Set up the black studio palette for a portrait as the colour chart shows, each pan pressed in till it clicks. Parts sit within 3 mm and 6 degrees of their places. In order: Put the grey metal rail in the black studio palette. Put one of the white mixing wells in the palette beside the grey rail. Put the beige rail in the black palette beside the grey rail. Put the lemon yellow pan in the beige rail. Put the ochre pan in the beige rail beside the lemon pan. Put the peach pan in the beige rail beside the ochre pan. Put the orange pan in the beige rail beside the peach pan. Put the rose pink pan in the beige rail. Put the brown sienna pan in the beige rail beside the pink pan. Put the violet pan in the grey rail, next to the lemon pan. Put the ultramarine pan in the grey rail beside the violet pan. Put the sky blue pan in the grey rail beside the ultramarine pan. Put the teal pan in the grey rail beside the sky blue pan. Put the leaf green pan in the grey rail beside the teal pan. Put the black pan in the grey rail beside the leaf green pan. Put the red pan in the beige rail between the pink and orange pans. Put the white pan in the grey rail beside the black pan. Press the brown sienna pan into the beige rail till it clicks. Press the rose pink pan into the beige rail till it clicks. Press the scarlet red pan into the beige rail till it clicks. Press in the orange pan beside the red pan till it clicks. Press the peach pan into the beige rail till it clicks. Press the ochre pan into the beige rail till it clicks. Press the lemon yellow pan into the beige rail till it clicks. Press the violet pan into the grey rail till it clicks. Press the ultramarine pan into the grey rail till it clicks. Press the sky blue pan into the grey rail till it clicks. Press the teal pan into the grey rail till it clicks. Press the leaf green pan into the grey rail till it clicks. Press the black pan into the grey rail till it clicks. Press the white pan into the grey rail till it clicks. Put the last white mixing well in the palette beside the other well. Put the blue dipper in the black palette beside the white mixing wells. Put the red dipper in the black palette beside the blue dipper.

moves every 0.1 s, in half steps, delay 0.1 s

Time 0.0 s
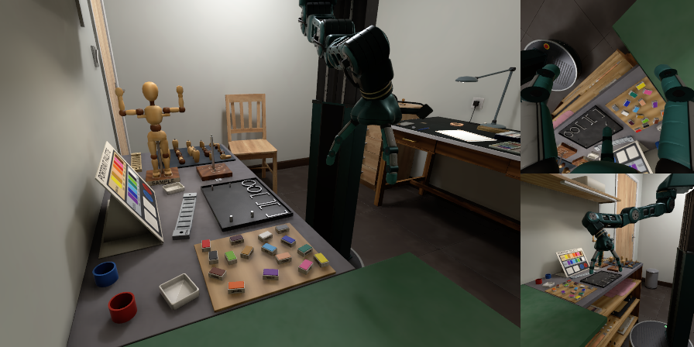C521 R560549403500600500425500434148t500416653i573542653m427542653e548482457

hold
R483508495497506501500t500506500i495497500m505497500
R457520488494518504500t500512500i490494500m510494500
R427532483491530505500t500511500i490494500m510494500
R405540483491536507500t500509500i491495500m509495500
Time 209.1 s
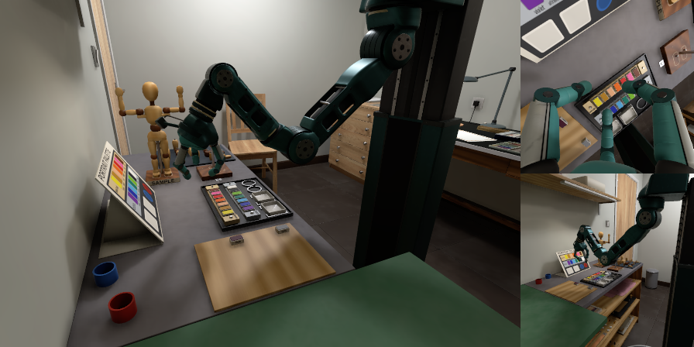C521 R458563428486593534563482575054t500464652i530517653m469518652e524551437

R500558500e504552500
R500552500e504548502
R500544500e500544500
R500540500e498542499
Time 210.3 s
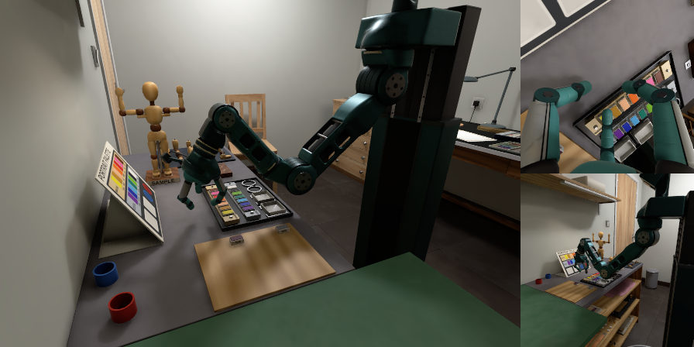C521 R458583428486593534563482575054t500464652i530517653m469518652e524570437

R504478495513488506500t500502500i499499500m502499500
R508456492527474514500i496498499m503498499
R515444485539462521500t500506499i491495497m509495498
R522450484547456523500t500500501i498499500m501499500
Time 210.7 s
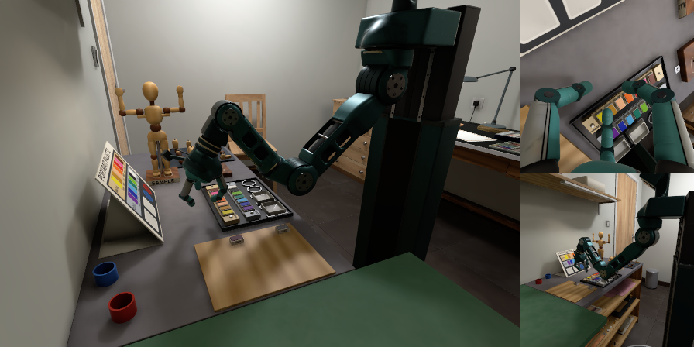C521 R458579427479589540557478579051t500466652i529517653m471517652e525570434

R524456480551454522500t500500501i502501501m498501501
R524464480552454521500
R522474479553454519500
R520478480556456518500
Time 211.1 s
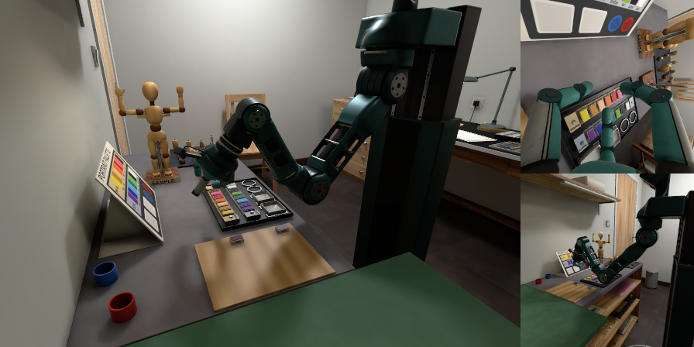C521 R462568423447563557533454582049t500467653i528516653m472516652e536576426

R517482481556456516500
R515484480556456516500
R512486481557458514500
R508488482558458512500
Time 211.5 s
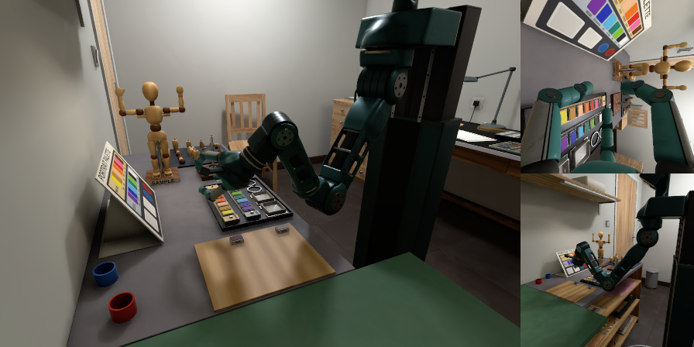C521 R465564419424533555516427566049t500467653i528516653m471517653e547583426

R504492480559458510500
R502494481559460510500
R500494480561460509500
R496496479561460509500
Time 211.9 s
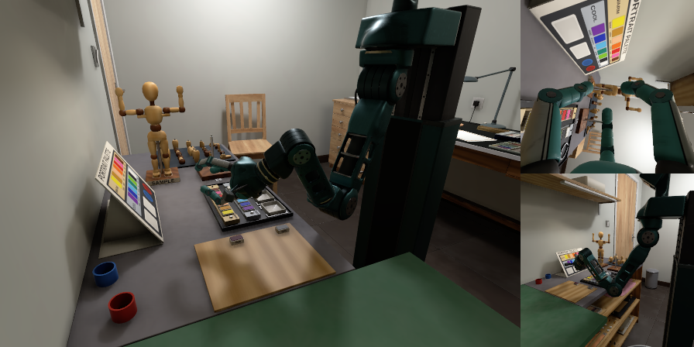C521 R466561415408507539508406535049t500467653i528516653m471517653e555588431

R492496479562462507500
R489496480560464507500
R485496478563464506500
R482500477564464504500
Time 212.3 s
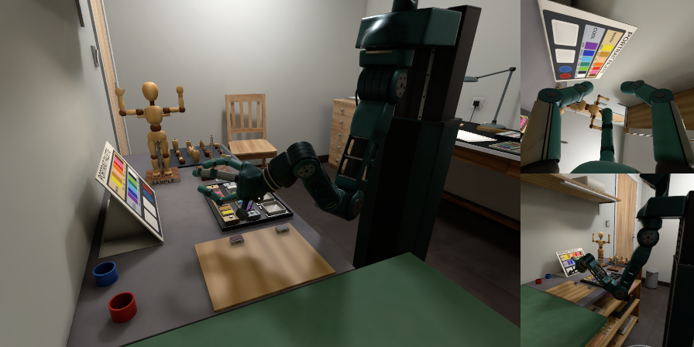C521 R464560410401491512509401494049t500467653i528516653m471517653e560591436

R478500475564466504500
R476500474564466504500
R475500472566466505500
R471502472566468503500
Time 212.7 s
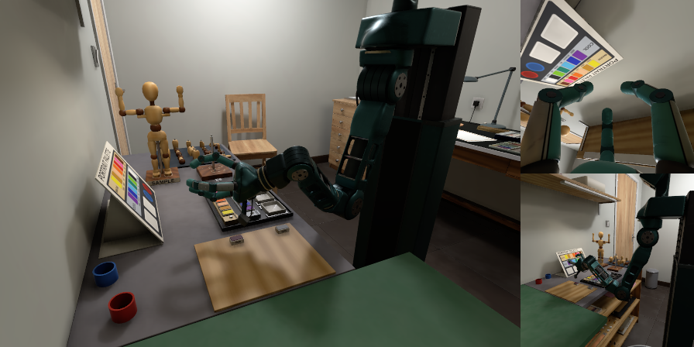C521 R459560404402490482518413454049t500467653i528516653m471517653e559591438

R470502469566470503500
R465502470566470503500
R464502467566472503500
R462504466567472501500
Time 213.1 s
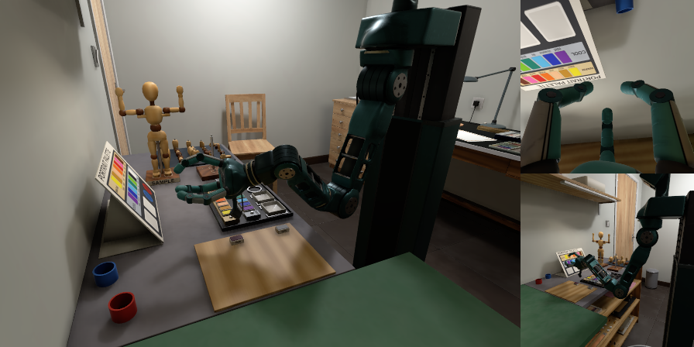C521 R453560398408500461531439427049t500467653i528516653m471517653e555590437

R461504464567474501500
R459506465566474503500
R458506462568474504500
R456508461569476502500
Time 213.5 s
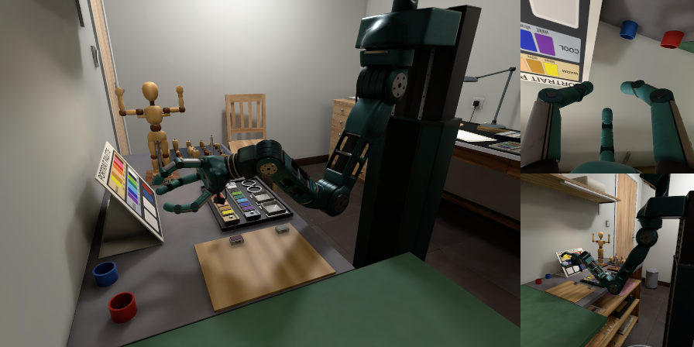C521 R444562389418523448549483414049t500467653i528516653m471517653e545584432

R454508460568476504500
R455512459568476504500
R455514459570478504500
R456514457570480504500
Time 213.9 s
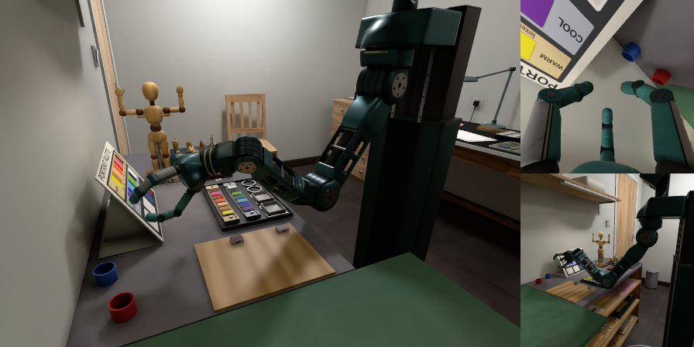C521 R435565381426547452563524426049t500467653i528516653m471517653e535575425

R457518457569480506500
R457520459569480506500
R458526460568480508500
R462528462568480508500
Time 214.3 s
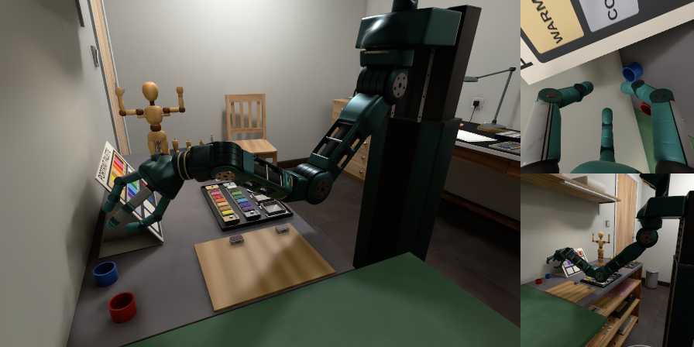C521 R426569373429564470570556456049t500467653i528516653m471517653e529565417

R469536467566482509500
R473538471560484508500
R484536482547486507500
R492528492533490505500
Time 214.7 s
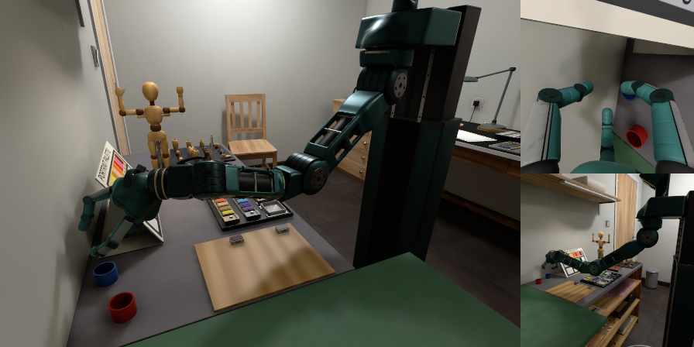C521 R420576367428569491569572494049t500467653i528516653m471517653e525556411

R499518497516496503500
hold
hold
hold
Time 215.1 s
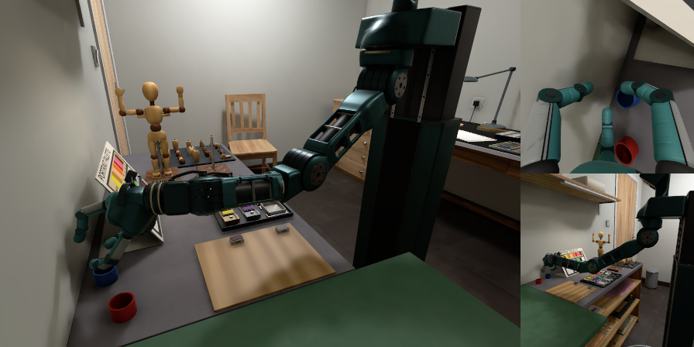C521 R419579367427568496568573504049t500467653i528516653m471517653e525555411

hold
R497510501
R496518500
R496522498
R496520498
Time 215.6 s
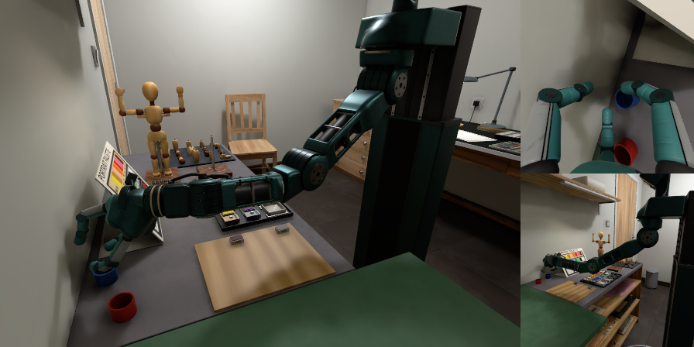C521 R419582367427568496568573504049t500467653i528516653m471517653e525555410

R498520499
R500520500t500504500i497498500m503498500
R500518500t500509500i492496500m507496500
R500514500t500507500i495497500m506497500
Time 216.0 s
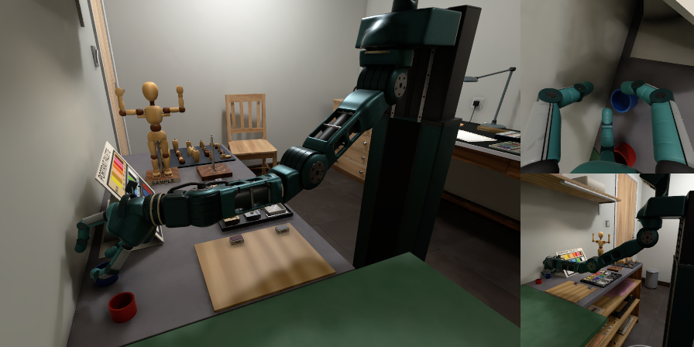C521 R418586367427568496568573504046t500469653i527515653m473516653e524554410

Rt500505498i494496498m506496498
R500504500t500503500i499499500m502499500
Rt500502499i497499499m502499499
Rt500506498i491495496m508495497
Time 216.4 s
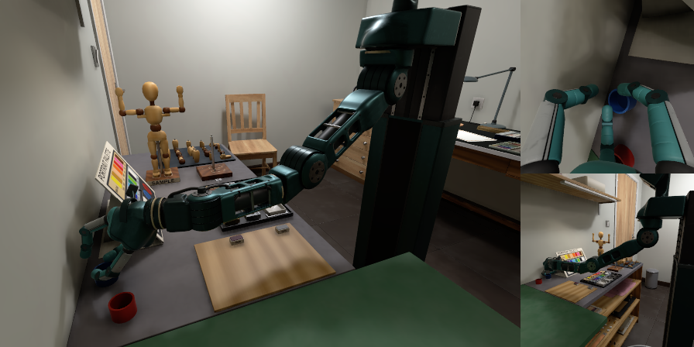C521 R418587367427568496568573504035t500476652i523513653m477513652e524554410

Rt500510496i485491493m514492494
Rt500511495i482490491m517490492
Rt500507497
hold
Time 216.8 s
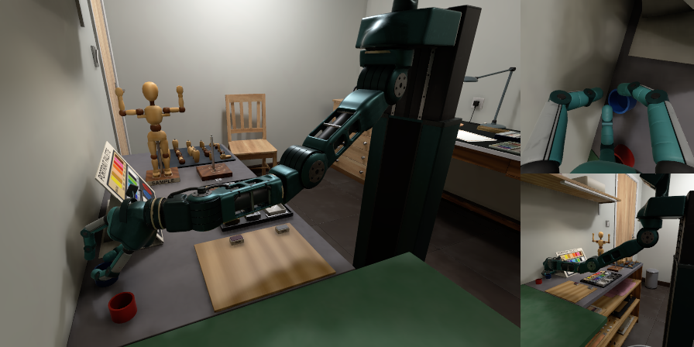C521 R418587367427568496568573504027t500487648i523513653m477513652e524554410

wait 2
Rt500499500
R500498500
R502484501
R506470507500504500500
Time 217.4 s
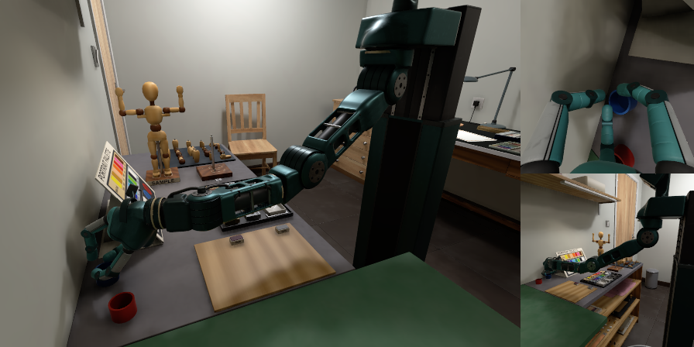C521 R418586367427568496568573504025t500488647i522513652m478513652e524554410

R519466521500510500500t500499501i484491493m515491493
R537472540500516500500t500495503i490494496m509495496
R556482562500520500500t500493503i493496497m506496497
R569484578500522500500
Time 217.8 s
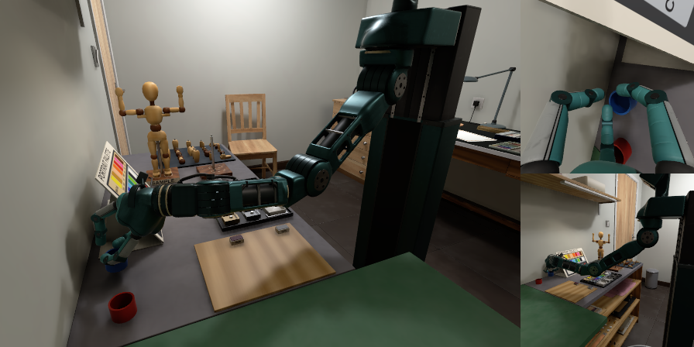C521 R425580374427568503568573497028t500483650i522512652m478513652e530563413

R574488587502524501500
R574488587502524501500
R574492585500522500500
R574492585500522500500
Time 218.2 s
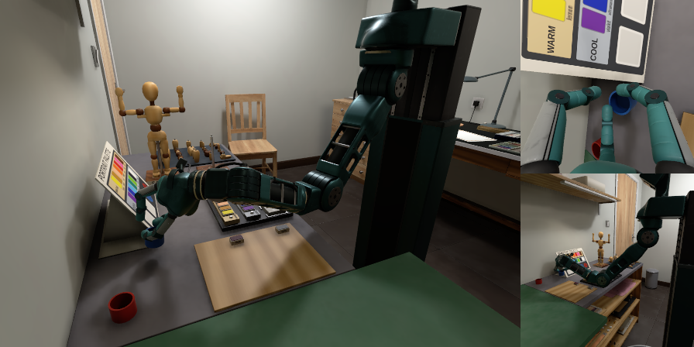C521 R440578392428568514567573486030t500481650i521512652m478513652e540576421

R574494587501522498500
R573494588503524499500
R573496588502524501500
R571496588500524500500
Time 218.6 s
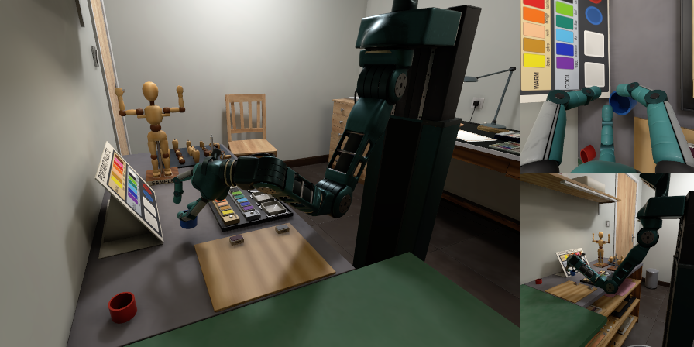C521 R456577410431568525564573477030t500481650i521512652m478513652e550585428

R570496589500526500500
R569496593500526500500
R567498592502526501500
R563500595503528499500
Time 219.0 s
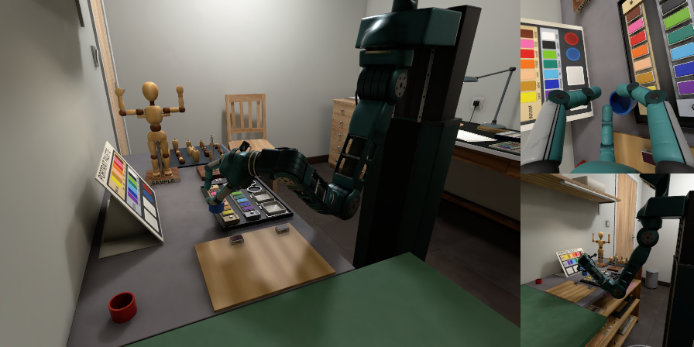C521 R470577428436569535560573466030t500481650i521512652m478513652e558590435

R559502595503528499500
R556502596500530500500
R553502599500530500500
R550504600500530500500
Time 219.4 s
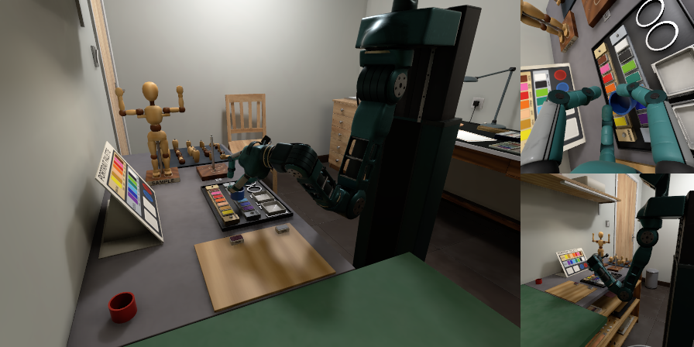C521 R482577448445569547552573455030t500481650i521512652m478513652e564593443

R543508602502532501500
R536510597502532501500
R528512582501528498500
R521516562501524498500
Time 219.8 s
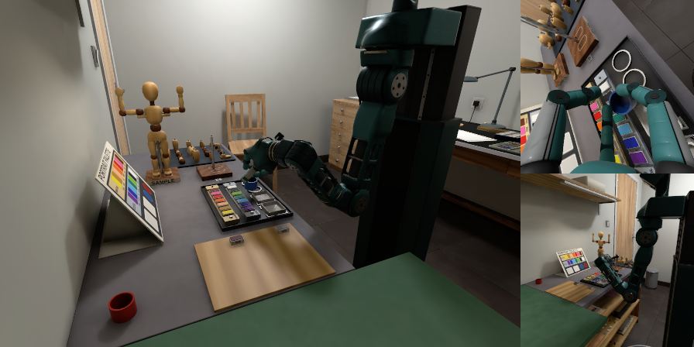C521 R491579468456569558542573445030t500481650i521512652m478513652e568595448

R511520535500516500500
R503518514502508501500
R501510503
R500504500500502500500
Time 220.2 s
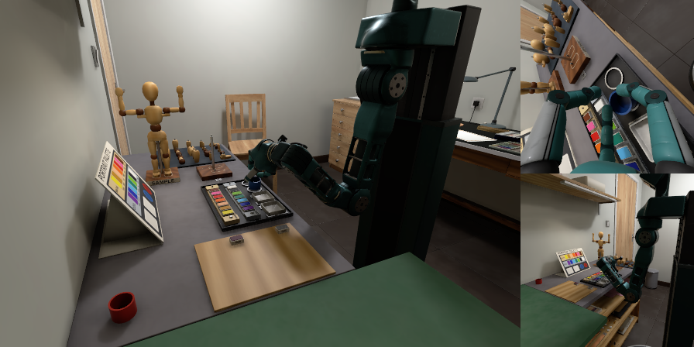C521 R492582473460568561537573443030t500481650i521512652m478513652e570595450

hold
hold
hold
hold
R502500501499500513500
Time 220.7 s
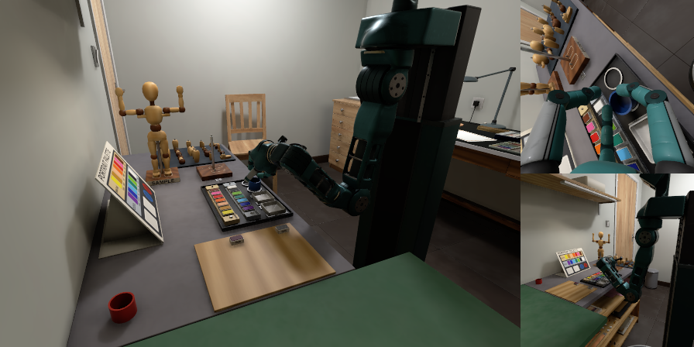C521 R492583473461569561537573442030t500481650i521512652m478513652e569595450

R506500502498500525500
R509504504498498530500
R512506503498500525500
R508506501499500517500
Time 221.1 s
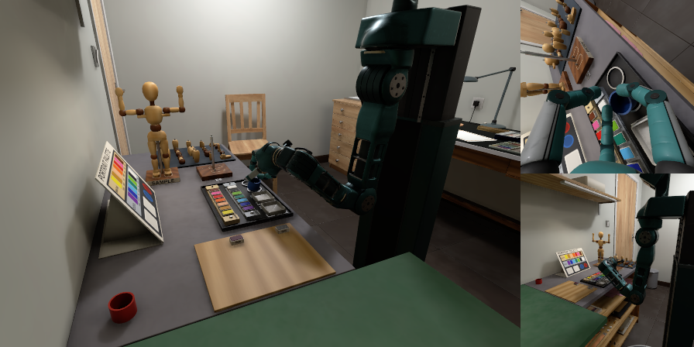C521 R493583473450562560526577442030t500481650i521512652m478513652e575596452

R504504500
R504502500
R506502501
R502502501501500494500
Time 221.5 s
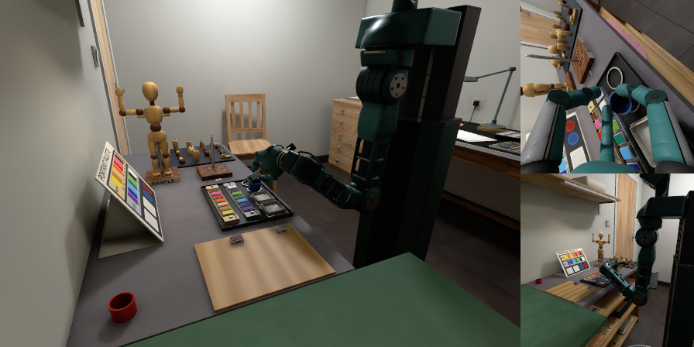C521 R494584473447560560521578441030t500481650i521512652m478513652e579596454

R496500500501500487500
R492502499502500481500
R489504500501500477500
R487504499501500477500
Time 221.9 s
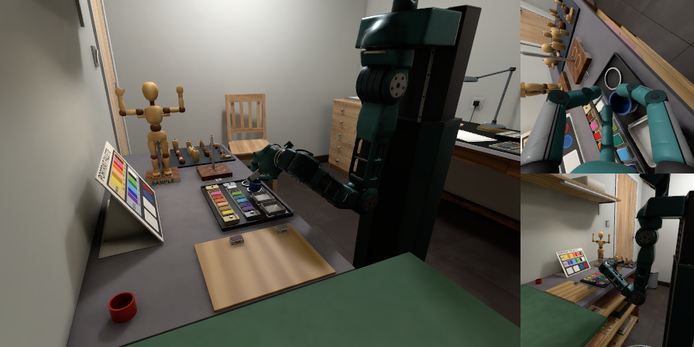C521 R493584473454565561531576442030t500481650i521512652m478513652e575596452

R489504500502500481500
R491502500501500487500
R495502502
R496502500500500500500
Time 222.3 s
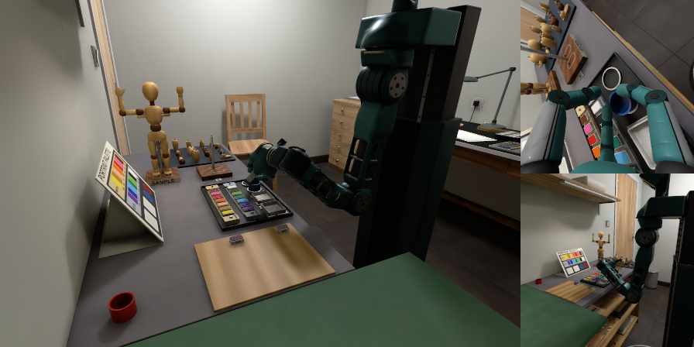C521 R492585473461569561538572442030t500481650i521512652m478513652e570595450

R496502498
R500502496
hold
R501502498
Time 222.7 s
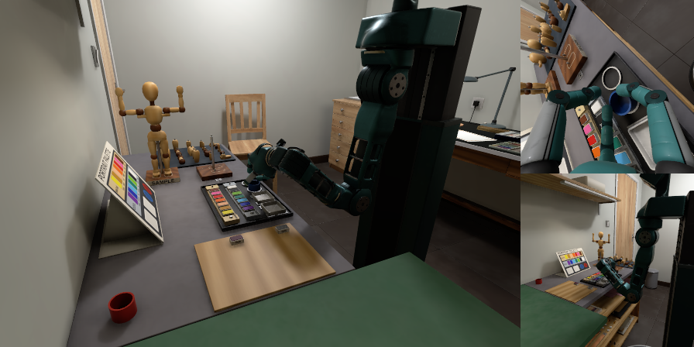C521 R492585473461569561537573443030t500481650i521512652m478513652e571595450

R500502500
R500500500t500497501i497498499m503498499
R500498500t500491502i503501500m498501500
R500496500t500487502i507504500m494504500
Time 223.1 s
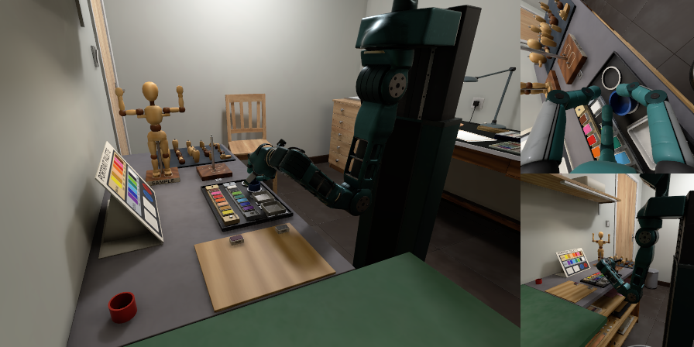C521 R492585473461569561538573443033t500477651i522513652m478513652e571595451

Ri507504500m493504500
R500496500
hold
hold
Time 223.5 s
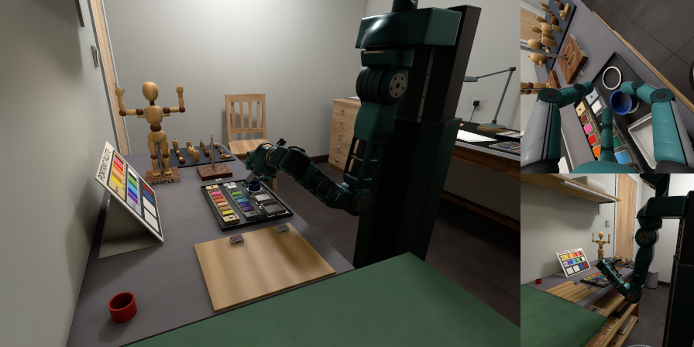C521 R492585473461569561537573442049t500467652i528516652m471517652e570595450

hold
hold
R500484500500498500500
R497468497500494500500
R492466479498484499500
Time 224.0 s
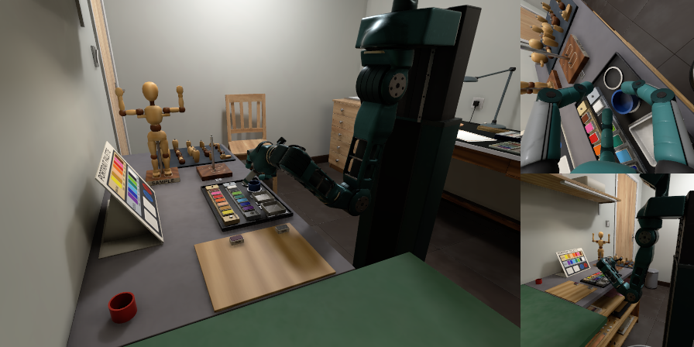C521 R491582473460569560538573443050t500467652i529517652m471517652e569595450

R483474458495472496500
R471482431493462495500
R461486409493456495500
R457492398496456494500
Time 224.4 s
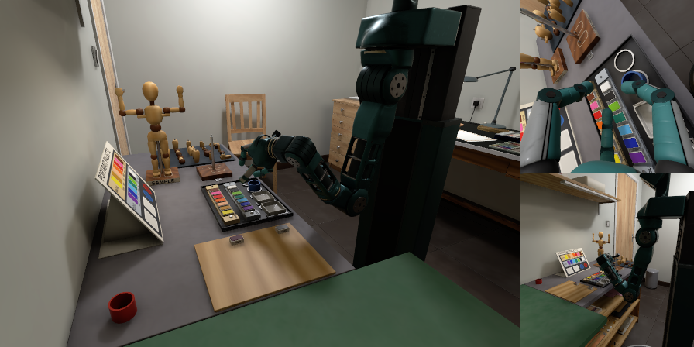C521 R486578459449572547553569452050t500467652i529517652m471517652e566594447

R456494396496458494500
R455496398496460494500
R456498396494460493500
R455500398496462494500
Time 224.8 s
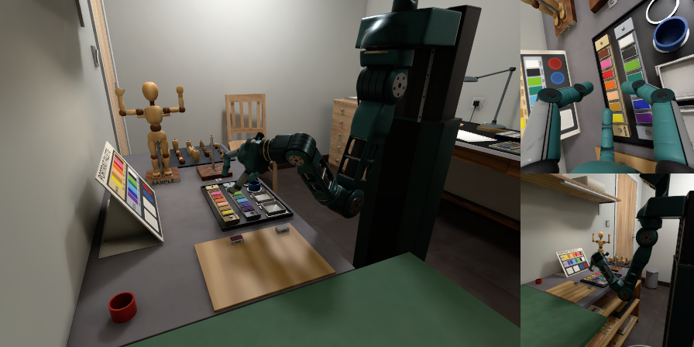C521 R476577438441576529568565468050t500467652i529517652m471517652e560592441

R455500398496464494500
R456500396498464495500
R456502396498466495500
R455502398498466495500
